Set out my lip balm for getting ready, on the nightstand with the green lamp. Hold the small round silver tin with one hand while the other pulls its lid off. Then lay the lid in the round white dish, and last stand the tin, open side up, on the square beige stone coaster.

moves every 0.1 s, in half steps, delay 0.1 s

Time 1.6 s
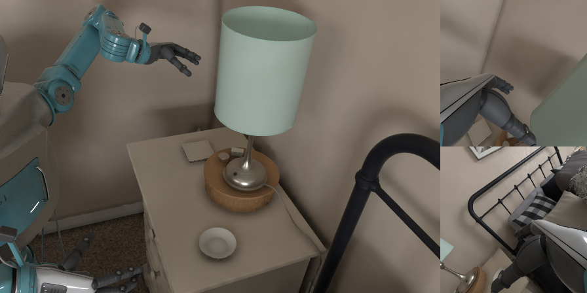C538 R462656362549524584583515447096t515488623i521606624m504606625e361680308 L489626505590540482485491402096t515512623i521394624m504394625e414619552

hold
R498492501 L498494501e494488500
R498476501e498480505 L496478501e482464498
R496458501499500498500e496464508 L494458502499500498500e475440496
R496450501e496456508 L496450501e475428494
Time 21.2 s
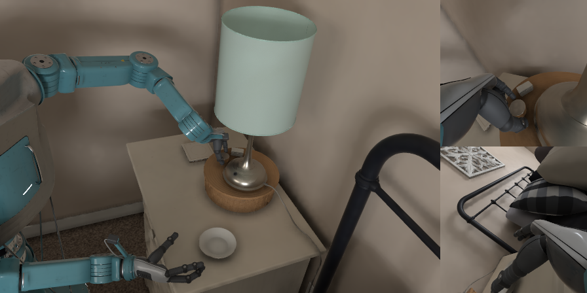C538 R495711408578486562562500422096t515488623i521606624m504606625e378699377 L518706503535594496482502402030t515485624i515423626m506456574e448646531

Lt500496500i500506500
Lt500496500i500506500
Lt500496500i500506500
Lt500496500i500506500
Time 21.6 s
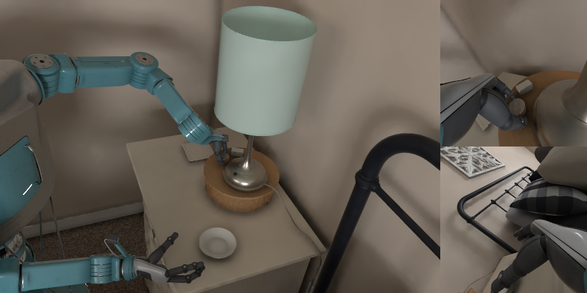C538 R495711408578486562562500422096t515488623i521606624m504606625e378699377 L518706503535594496482503402022t515480624i516430626m506456574e448647531

Lt500501500i500502500
Rm500499500 Lt501491498i501510497m500500499
Ri498500500m500485500 Lt501482496i502518494m500500497
Ri496500500m500453485 Lt502475493i503523492
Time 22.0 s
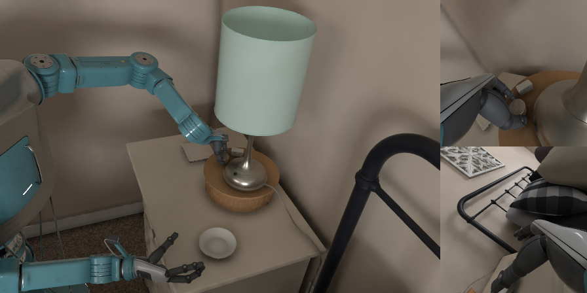C538 R495711408578486562562500422096t515488623i521606624m504603625e378699377 L518706503535594496482503402019t515479624i516434625m506456573e448647531

Ri495500500m501444465 Lt502477494i503520493m500500497
Ri496500500m502456453 Lt502478494i503519494m500500497
Rm502480462 Lm500500497
Lm500500497
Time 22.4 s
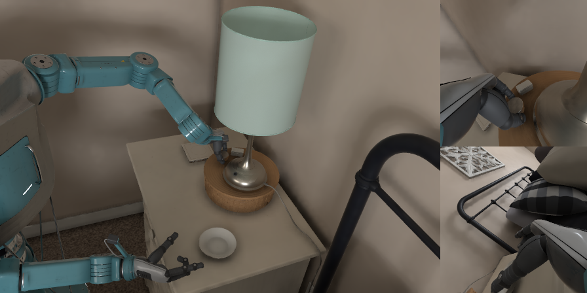C538 R495711408578486562562500422072t515488623i516605624m506545581e378699377 L518706503535594496482503402016t515476624i517435625m506456569e448647531

Lm500500497
hold
Rt500505501i500490501 L499488498i502521493m500500497
Rt500511501i500484501 L496466495500502500500
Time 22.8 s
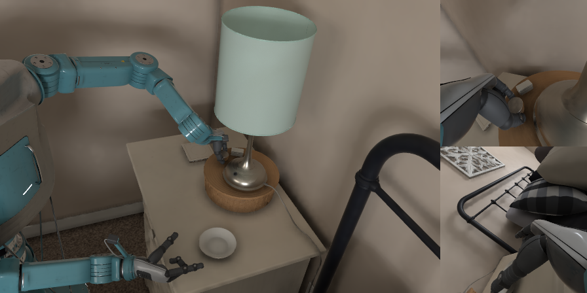C538 R495711408578486562562500422070t515489623i516603624m506544575e378699377 L518705503535594496482503402016t515476624i517435625m506456566e448646531

Rt500512501i500484501 L484460478500510500500m500500497
Rt500513500i500487500 L461470452500524500500
Rt500512500i500493500 L450484427500534500500
Rt500513500i500494500 L451496413500536500500t503478494m500499499
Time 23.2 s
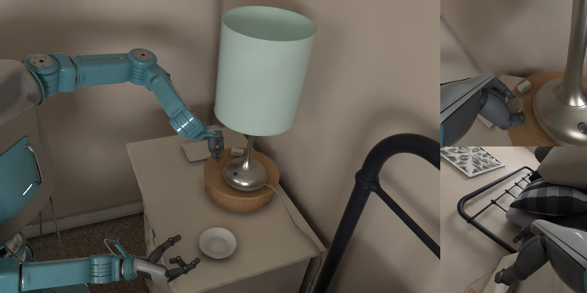C538 R495711408578486562562500422045t515504624i516585625m506543575e378699377 L512699494535593491467503406016t515476624i516435625m506456563e447644533

Rt500506500i500495500 L462504401500538500500
R500500500t500505500 L472504395500536500500
Rt500499500i500499500 L483502389501534502500
Rt500506500i500494500m500500499 L491502388499532503500
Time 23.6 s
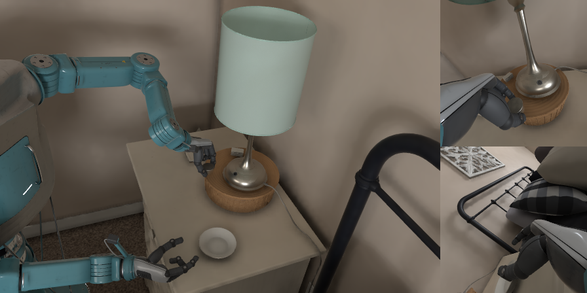C538 R495711408578486562562500422036t515511624i516580625m506543575e378699377 L506700475532593484447503415016t515476624i516435625m506455563e449646529

Rt500501500i500499500m500500499 L497504388498530501500
Rt500504500i500496500 L501504387499528498500
Rt500501500i500502500m500500501 L501502387500526500500e528502426
Rm500500501 L499502387500524500500
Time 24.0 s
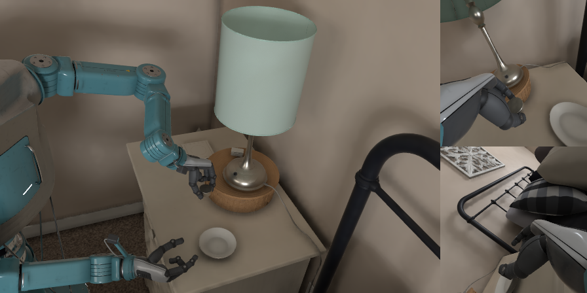C538 R495711408578486562562500422031t515514624i516577625m506543574e378700377 L505700448526594477428503430016t515476624i516435625m506455563e457649511

L496502389500524500500
L491502388498522501500
L484502393497520499500
L474506401499518498500
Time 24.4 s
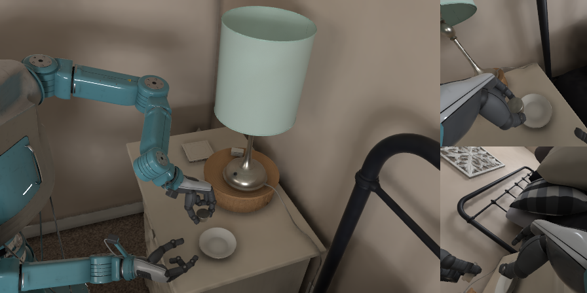C538 R495711408578486562562500422032t515515624i516579625m506543575e378700377 L504701427522594473419502441016t515476624i516435625m506455563e460649499

L468514418500514500500
L467524438500510500500
L470530458
L476530475
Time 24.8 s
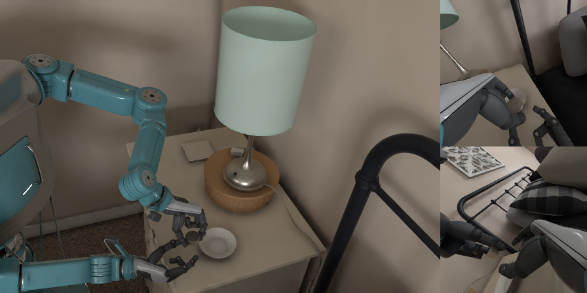C538 R495711408578486562562500422032t515515624i516579625m506544575e378700377 L497705410520594472414503449016t515476624i516435625m506455563e460653483

L487522488
hold
hold
L498500501
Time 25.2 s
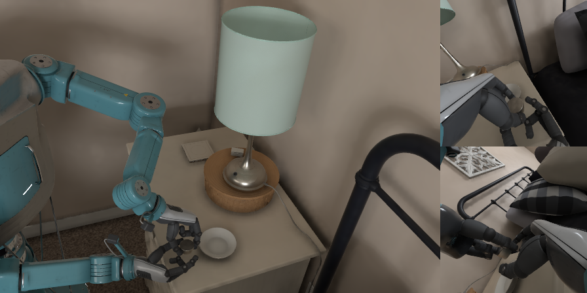C538 R495711408578486562562500422032t515515624i516579625m506543575e378700377 L495708409520594471414503449016t515476624i516435625m506455563e460654481

hold
Rt500503500i500498500
R497496499505500496500t500504500i500497500m500500499
R495492498509500490500t500511499i500489499m500500497
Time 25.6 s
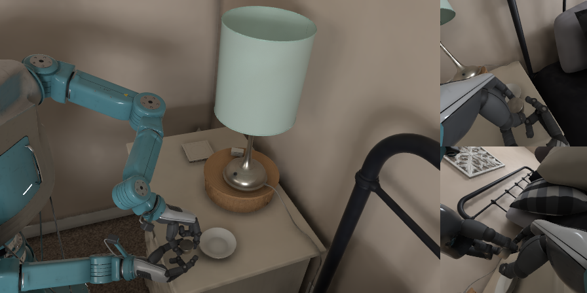C538 R495711408578486561562500422030t515516624i516578625m506543575e378700377 L495708409520594471414503449016t515476624i516435625m506455563e460654481

R495492498509500488500t500502500i500498500m500500499e512492487
R496492499507500491500t500499500m500500501e512492487
R497496499504500494500
Rt500497500m500500501
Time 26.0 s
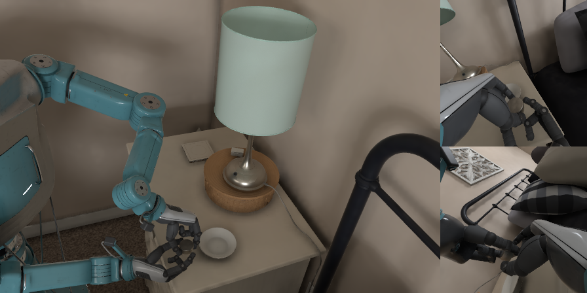C538 R493709408576476560562501422025t515519624i516575625m506543574e381698375 L495708409520594471414503449016t515476624i516435625m506455563e460654481

R500500500
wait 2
Rt500506500i499495500
Rt500511500i499489500
Rt500512500i500489500
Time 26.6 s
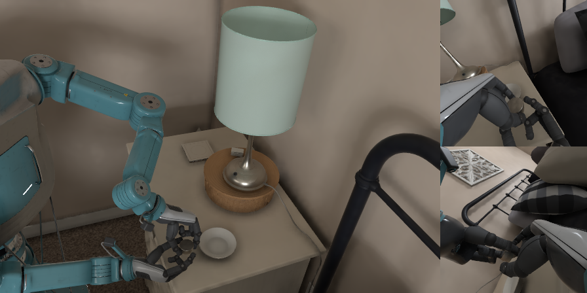C538 R493709408576476560562501422026t515518624i515575625m506543574e381698375 L495708409520594471414503449016t515476624i516435625m506455563e460654481

Rt500501500i500498500
Rt501507498i502493498m500500498
Rt501513496i502487496m500500497
Rt502516496i502485496
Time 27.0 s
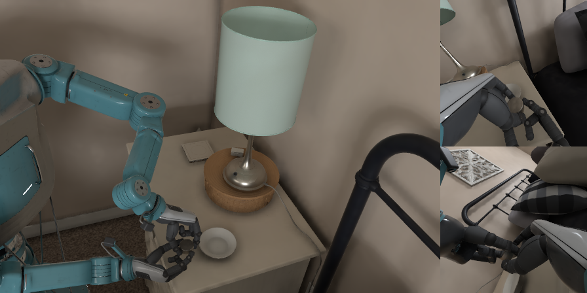C538 R493709408576476560562501422017t515524624i515569625m506543573e381698375 L495708409520594471414503449016t516476624i516435625m506455563e460654481

Rt502517496i502484496m500500497
Rt501510498i501490498m500500497
Rm500500497
Rm500500497
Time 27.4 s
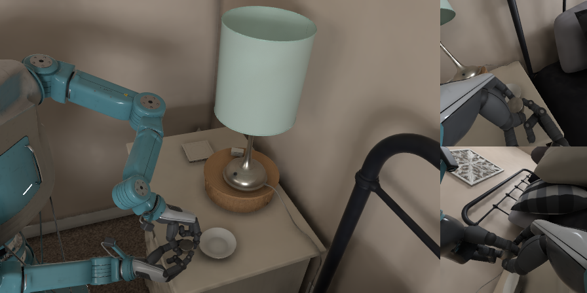C538 R493709408576476560562501422016t515525624i515568625m506544569e381698375 L495708409520594471414503449016t516476624i516435625m506455563e460654481

Rm500500497 Lt501483496i502516495
Lt500494499i500505499
Rm500500497 Lt500501500i500499500
Lt500501500i500499500
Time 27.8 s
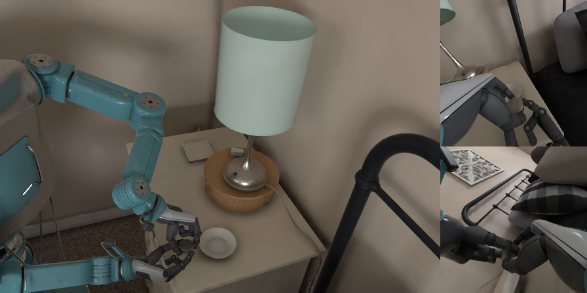C538 R493709408576476560562501422016t515525624i515568625m506544566e381698375 L495708409520594471414503449018t516477624i515434625m506455563e460654481

Lt500502500i500498500
Rm500501498 Lt500502500i500498500
Lt500505500i500493500m500500502
Lt500506500i500492500m500501506
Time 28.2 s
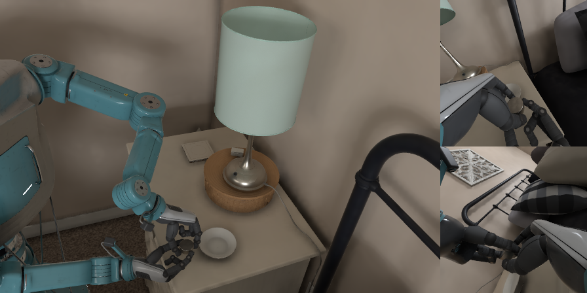C538 R493709408576476560562501422016t515525624i515568625m506544563e381698375 L495708409520594471414503449022t516480624i516431625m506455563e460654481

Lt500503500m500502507
Lm500501508
Lm500500506
hold
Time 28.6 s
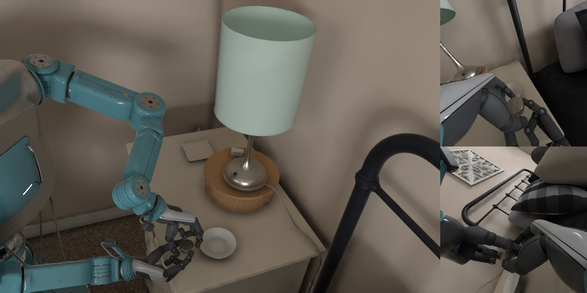C538 R493709408576476560562501422016t515525624i515568625m506545563e381698375 L495708409520594471414503449028t515483624i515424625m506457572e460654481

Lm500500502
Lm500500501
L500496500m500500501
L501492502
L499490503
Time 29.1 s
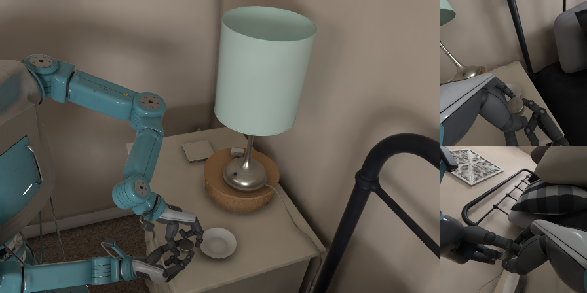C538 R493709408576476560562501422016t515525624i515568625m506545563e381698375 L495707409520594471414503449028t515483624i515424625m506457574e460654482

L497490503
L495490504
L497492503
hold
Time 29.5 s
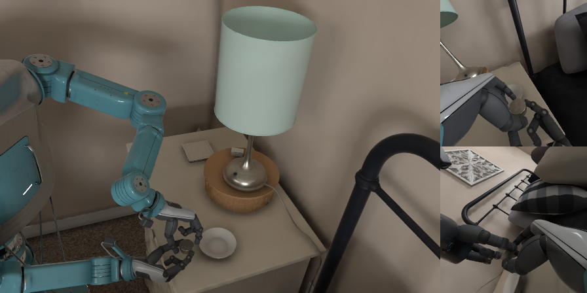C538 R493709408576476560562501422016t515525624i515568625m506545563e381698375 L494705410520594471414503449028t515483624i516424625m506457574e460653483

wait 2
Lt500495500i500505500
L500498500t500489500i500511500
Lt500488500i500512500
Lt500499500i500505500
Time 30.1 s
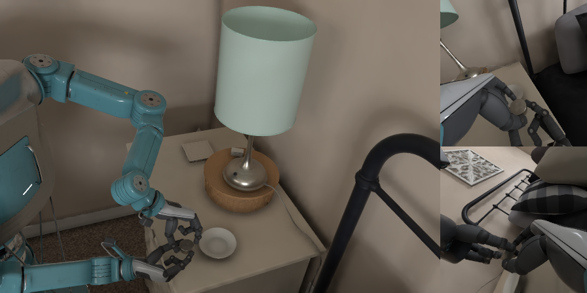C538 R493709408576476560562501422016t515525624i515569625m506545563e381698375 L494705409520594471414503449021t515479624i515429626m506457574e460653483

Lt500493499i501507498m500500499
Lt501484496i502515495m500500497
Lt502476494i503521493
L500498500t502477493m500500497
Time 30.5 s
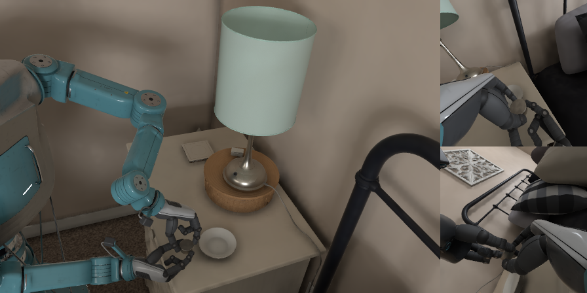C538 R493709408576476560562501422016t515525624i515569625m506545563e381698375 L494705410520594471414503449020t515479625i516431625m506456573e460653483

L500494500t502475493i503522493m500500497
L500492500m500500497
L500490500m500500497
Rt501512497i501488497 L500486500m500500497
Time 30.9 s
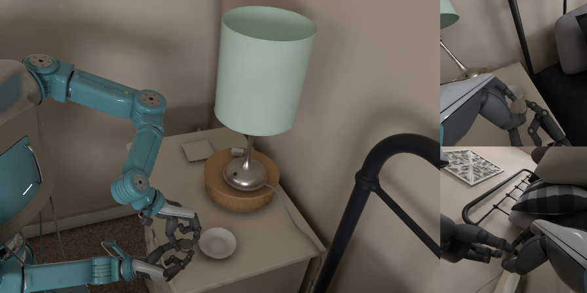C538 R493709408576476560562500422016t516525624i515568625m506545563e381698375 L494704410520594471414503449019t515478624i516432625m506456569e460652483

Rt501515496i502486496 L500484500
Rt500517495i502484495 L497480503t503475493m500500497
Rt500510498i502490498m500501499 L491480512
Ri501491498 L488478519498500501500
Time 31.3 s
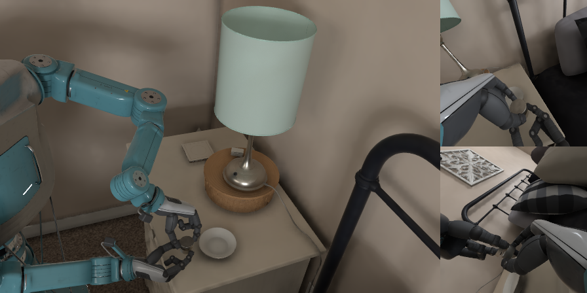C538 R493709408576476560562501422016t517525624i515568625m506545563e381698375 L494701410520594471414503449019t515478624i516432625m506456566e461650484

L484484527m500499498e506476528
L486492524e506474523
L492496514
L497500503
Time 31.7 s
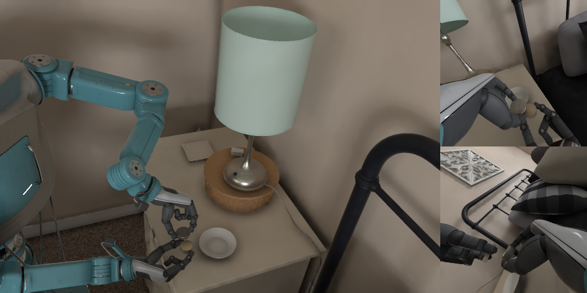C538 R493709408576476560562500422017t516525624i515568625m506546562e381698375 L491698415520593470414502449019t515478624i516432625m506455563e462647488

hold
hold
L516510509
L533520520502498499500
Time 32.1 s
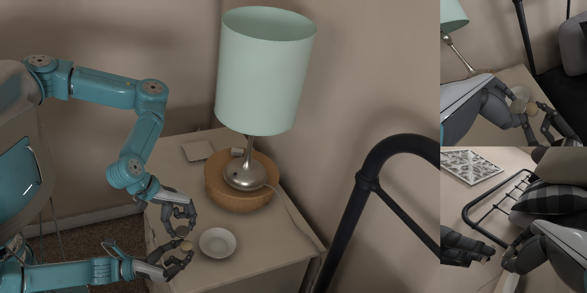C538 R493709408576476560562501422017t516525624i515568625m506546562e381698375 L492698415520593470414502449019t515478624i516432625m506455563e462647489

R500500500 L548534533500494500500
L556544537500492500500
L556552541500490500500
Rt499510498 L549552540500488500500
